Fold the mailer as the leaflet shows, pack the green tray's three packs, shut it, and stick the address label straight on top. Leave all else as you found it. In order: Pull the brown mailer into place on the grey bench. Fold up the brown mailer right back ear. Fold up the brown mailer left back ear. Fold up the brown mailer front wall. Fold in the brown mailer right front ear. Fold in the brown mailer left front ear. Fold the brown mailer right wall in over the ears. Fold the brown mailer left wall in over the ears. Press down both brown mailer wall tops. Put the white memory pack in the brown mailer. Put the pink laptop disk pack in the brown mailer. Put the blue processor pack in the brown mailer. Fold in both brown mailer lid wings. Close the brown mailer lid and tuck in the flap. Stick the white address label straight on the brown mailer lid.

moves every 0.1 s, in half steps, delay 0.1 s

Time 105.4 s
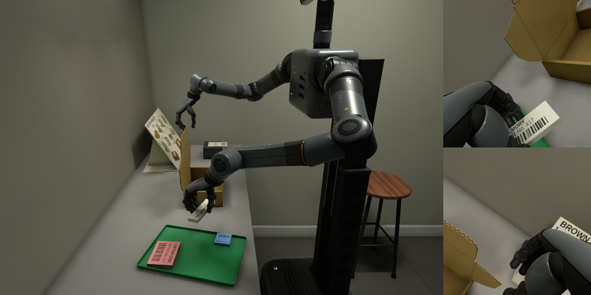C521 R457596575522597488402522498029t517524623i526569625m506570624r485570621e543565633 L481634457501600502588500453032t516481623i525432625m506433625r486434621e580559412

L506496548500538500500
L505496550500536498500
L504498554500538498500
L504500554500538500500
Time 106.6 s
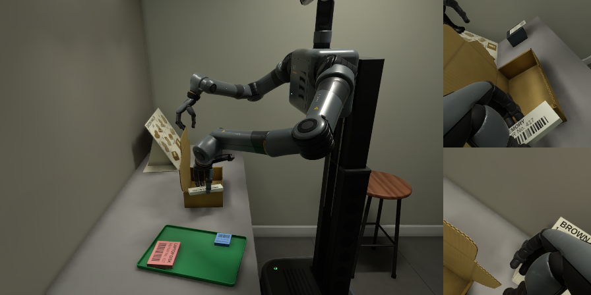C521 R457596575522597488402521498029t517524623i526569625m506570624r485570621e543565633 L483633493501600500524499403032t516481623i525432625m506433625r486434621e557562422

L491502608502524498500
L489504609502520498500
L489506607503518497500
L489508607503516497500
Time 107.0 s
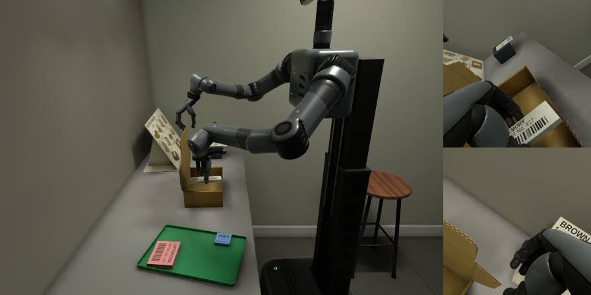C521 R457596575522597488402522498029t517524623i526569625m506570624r485570621e543565633 L481634516503600500505500400032t516481623i525432625m506433625r486434621e545567436

L488512605503512497500
L489528590502508498500
L492550574
L496578540e493518561
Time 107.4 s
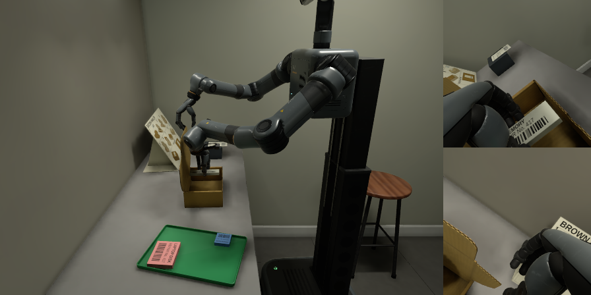C521 R457596575522597488402521498029t517524623i526569625m506570624r485570621e543565633 L479638538506600502495502400032t516481623i525432625m506433625r486434621e536570455

L500594510t501486498e502520549
L502580498
L502550498
L500524498
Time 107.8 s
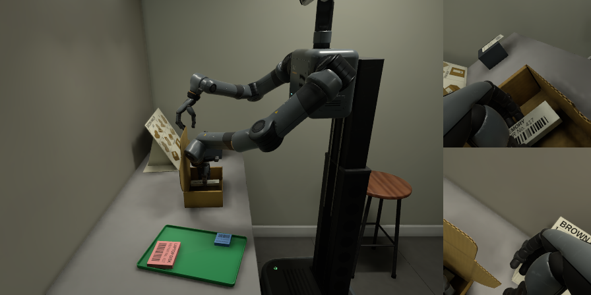C521 R457596575522597488402522498029t517524623i526569625m506570624r485570621e543565634 L479655543506600502494502400032t516481623i525432625m506433625r486434621e535573467

hold
hold
hold
Lt501489499i500505499m500503499r500502499
